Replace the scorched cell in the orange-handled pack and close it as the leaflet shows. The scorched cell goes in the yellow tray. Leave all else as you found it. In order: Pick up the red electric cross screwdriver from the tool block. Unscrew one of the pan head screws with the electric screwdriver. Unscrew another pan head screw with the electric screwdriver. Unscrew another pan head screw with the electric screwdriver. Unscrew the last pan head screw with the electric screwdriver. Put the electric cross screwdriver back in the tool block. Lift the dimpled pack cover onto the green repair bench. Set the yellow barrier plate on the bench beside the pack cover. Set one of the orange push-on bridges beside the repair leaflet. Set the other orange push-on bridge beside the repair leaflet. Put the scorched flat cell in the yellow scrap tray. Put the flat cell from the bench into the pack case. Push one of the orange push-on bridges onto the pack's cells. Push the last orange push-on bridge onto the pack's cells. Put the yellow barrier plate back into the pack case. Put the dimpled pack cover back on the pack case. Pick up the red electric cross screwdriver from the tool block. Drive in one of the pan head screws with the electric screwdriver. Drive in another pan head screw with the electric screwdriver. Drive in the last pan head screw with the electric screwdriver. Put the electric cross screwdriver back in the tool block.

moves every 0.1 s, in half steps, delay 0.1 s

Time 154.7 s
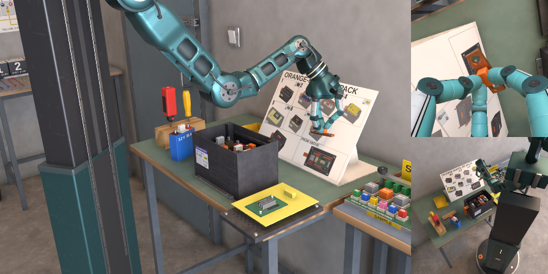C521 R577615561505600501404505526005t500494648i517510652m494503649e502574532

R443558578504490501500
R439558572504490501500t500515490i467481476m523487481
R430558562502484501500t500518488i464479472m526485477
R423554556502478501500t500515490i467481476m523487481
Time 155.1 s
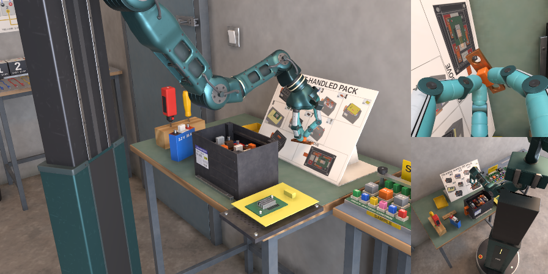C521 R564629579505600504401504516005t500494648i517510652m494503649e493577537

R420556548502474501500t500512492i470483480m520489484
R424560543503474499500
R443568529502480501500
R467572516504490501500t500514491i468482478m521488483
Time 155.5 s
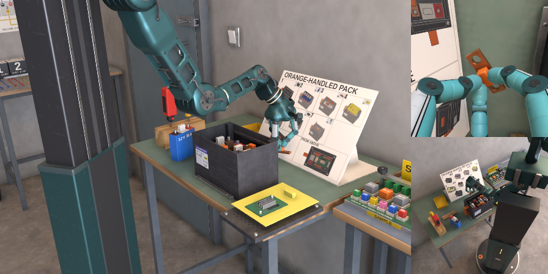C521 R548641589504600505400504498005t500494648i517510653m494503649e484581537

R487562506502496501500t500516489i465480474m524486479
R497544501t500519486i462478470m527484475
R502522501t500520485i461477468m529483473
Rt500518487i463479471m527485476
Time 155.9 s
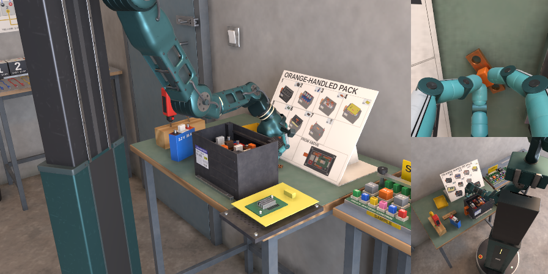C521 R546651591504600506400504495005t500494648i517510652m494503649e484581537

Rt500519486i462478470m527484475
Rt500520485i461477468m529484473
R499510497499500502500t500501498i476486485m513493490
Rt500481504i508505499m492505500
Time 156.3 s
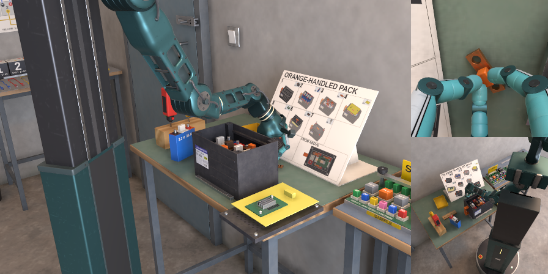C521 R546651590504600506400504495005t500494648i517510652m494503649e484581537

Rt500481504i508505498m492505499
Rt500479505i508505498m491505499
Rt500480503i511506500m492505499
Rt500490501i505503502m488507502
